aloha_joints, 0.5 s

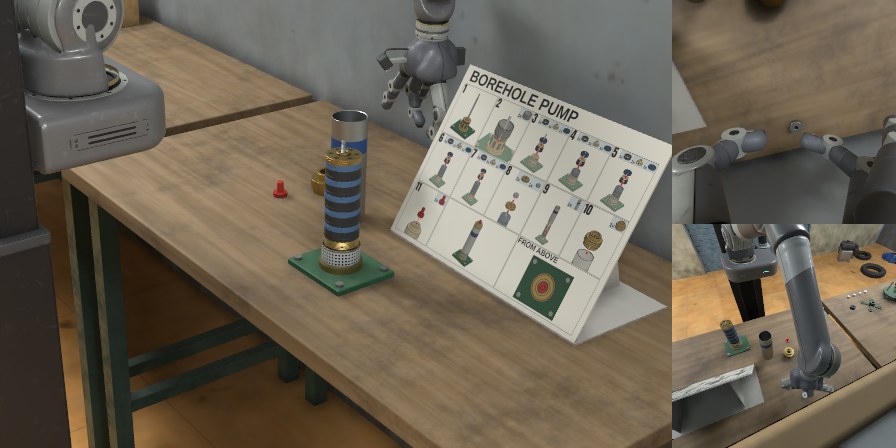R joints -10 62 -13 66 -3 63 -93, 750 34 87, -1 0 -100, 32 95 -1, 40, tips 0 -33 158, 30 124 157, 0 30 160, -30 125 157. Torso joints 795. Base. Camera -523 -1358 806, 55 71 -44, 80 -60 2
[-0.177, 1.083, -0.232, 1.155, -0.049, 1.106, -1.627, 0.26, 0.000, -0.033, 0.158, 0.030, 0.124, 0.157, 0.000, 0.030, 0.160, -0.030, 0.125, 0.157, 0.795, 0.000, 0.000, 0.000]

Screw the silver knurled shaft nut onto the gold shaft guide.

[-0.150, 1.244, -0.179, 0.953, -0.094, 1.119, -1.759, 0.26, 0.000, -0.033, 0.158, 0.030, 0.124, 0.157, 0.000, 0.030, 0.160, -0.030, 0.125, 0.157, 0.795, 0.000, 0.000, 0.000]
